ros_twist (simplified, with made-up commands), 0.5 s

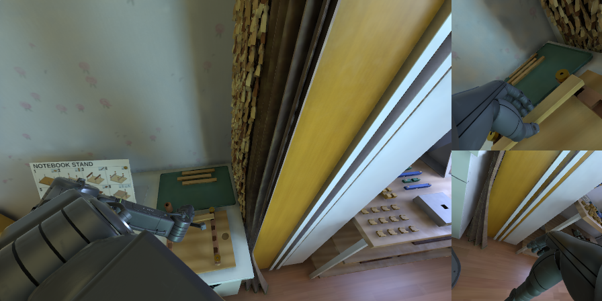R 222 -260 735, -9 -3 -100, 95 29 -10, 81, tips 13 -10 103, 18 89 104, 3 90 105, -11 90 102, -24 88 86. L 310 367 845, 7 -1 -100, -72 -69 -4, 15, tips 12 -23 105, 20 -51 105, 5 -50 105, -9 -36 47, -18 -35 42. Base. Head 35 45. Camera 117 48 1596, 58 41 -70, 58 -81 0

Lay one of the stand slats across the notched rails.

right_twist: {linear: {x: 0.000, y: 0.000, z: 0.000}, angular: {x: 0.00, y: 0.00, z: 0.00}}
right_gripper: {position: 0.081}
right_thumb: {thumb_x: 0.000, thumb_y: 0.000, thumb_z: 0.000}
right_index: {index_x: 0.000, index_y: 0.000, index_z: 0.000}
right_middle: {middle_x: 0.000, middle_y: 0.000, middle_z: 0.000}
right_ring: {ring_x: 0.000, ring_y: 0.000, ring_z: 0.000}
right_little: {little_x: 0.000, little_y: 0.000, little_z: 0.000}
left_twist: {linear: {x: -0.004, y: 0.005, z: -0.014}, angular: {x: 0.04, y: 0.03, z: 0.00}}
left_gripper: {position: 0.001}
left_thumb: {thumb_x: 0.000, thumb_y: 0.000, thumb_z: 0.000}
left_index: {index_x: 0.000, index_y: 0.000, index_z: 0.000}
left_middle: {middle_x: 0.000, middle_y: 0.000, middle_z: 0.000}
left_ring: {ring_x: 0.000, ring_y: 0.000, ring_z: 0.000}
left_little: {little_x: 0.000, little_y: 0.000, little_z: 0.000}
cmd_vel: {linear: {x: 0.000, y: 0.000}, angular: {z: 0.000}}
head: {pan: 0.00, tilt: 0.00}
